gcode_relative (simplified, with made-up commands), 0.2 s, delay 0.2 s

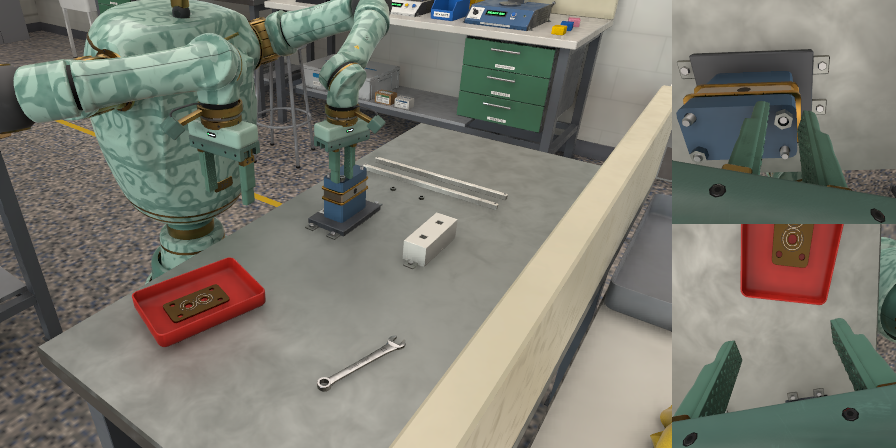R 450 -244 211, 0 0 -100, -100 -4 0, 74. L 468 58 128, 0 0 -100, -27 -96 0, 25. Base. Camera 1073 -790 629, -51 69 -51, 81 59 0

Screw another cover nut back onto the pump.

T2 G91 G1 X0.5 Y-0.2 Z0.1 A0.1 B0.0 C24.4 S25.2
